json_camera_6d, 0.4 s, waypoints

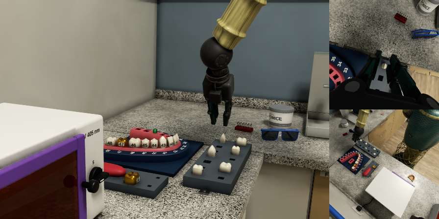R 172 19 1115, 15 74 66, 93 11 -34, 25. Base. Camera 380, 2 -97 -23
{"arm": {"position": [0.172, 0.019, 1.115], "rotation": [0.327, -0.668, 0.668, 0.933, 0.114, -0.342], "gripper": 0.025}, "base": [0.000, 0.000, 0.000]}

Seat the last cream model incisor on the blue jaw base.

{"arm": {"position": [0.186, 0.041, 1.125], "rotation": [0.333, -0.670, 0.664, 0.928, 0.108, -0.357], "gripper": 0.025}, "base": [0.000, 0.000, 0.000]}
